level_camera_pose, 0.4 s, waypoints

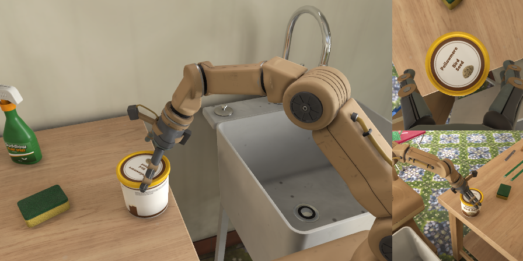R -107 459 555, -50 87 2, 0 -2 100, 106, tips 0 -77 113, 10 76 114, -10 77 114. Camera 1460, 0 56 83, 100 0 0
R473615389450587502500498600106t500500500i500500500m500500500

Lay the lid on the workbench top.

R473616389450587502500498600106t500504503i500496503m500495504
